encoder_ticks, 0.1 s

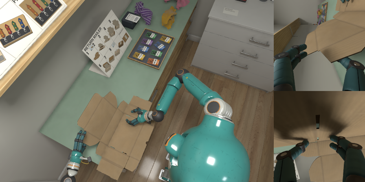R joints 57 52 -74 127 9 -76 4, 470 -110 872, 76 14 -63, -8 99 12, 56, tips 0 -37 145, 12 36 146, -12 36 147. L joints 54 42 -19 64 124 -66 -76, 618 147 1052, 27 -95 -14, 1 15 -99, 69, tips 0 45 146, 12 -41 146, -12 -41 147. Torso joints 484. Base. Camera 218 178 2032, 23 -37 -90, -90 -43 -5
2698,2637,1203,3490,2145,1183,2099,56,0,-37,145,12,36,146,-12,36,147,2660,2523,1828,2773,3462,1301,1184,69,0,45,146,12,-41,146,-12,-41,147,484,0,0,2048

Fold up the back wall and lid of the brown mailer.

2700,2630,1198,3484,2147,1174,2095,58,0,-38,145,12,38,148,-12,36,147,2614,2560,1848,2880,3498,1278,1232,45,0,29,144,12,-29,145,-12,-29,146,484,0,0,2048
